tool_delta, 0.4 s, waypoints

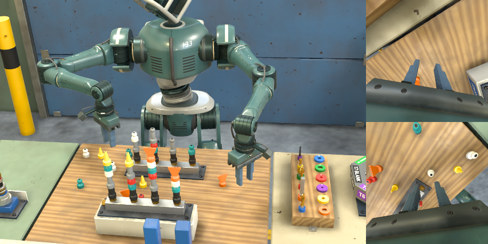R -328 1040 1643, -1 100 0, -62 -1 79, 36. L 146 1073 1422, -1 100 0, -78 -1 -63, 36. Base. Camera 1179, -3 51 86, 100 6 0

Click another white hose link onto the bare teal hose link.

R495515610499500495500 L500500500500500500500 B500500500
